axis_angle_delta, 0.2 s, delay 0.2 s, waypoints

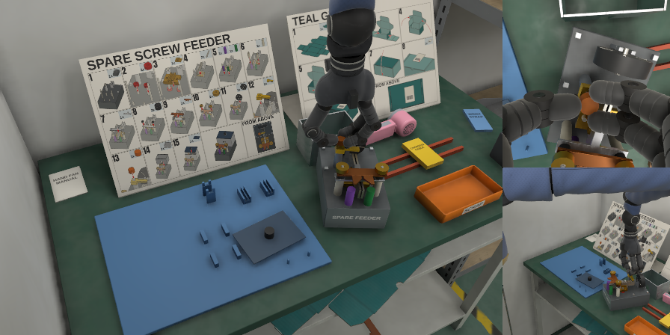R 649 -426 135, -3 -7 -100, -55 -83 7, 6, tips 0 -16 158, 15 12 160, -15 12 159. Base. Camera 268 198 734, 52 -51 -69, -69 -72 0

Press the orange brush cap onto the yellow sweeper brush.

position: 0.1 -0.1 -0.1; rotation: 0.78 -0.62 0.03 0.6; gripper: 0.0; thumb: 0.0 0.2 -0.1; index: 0.0 -0.3 -0.1; middle: 0.0 -0.2 -0.1
base: 0.0 0.0 0.1
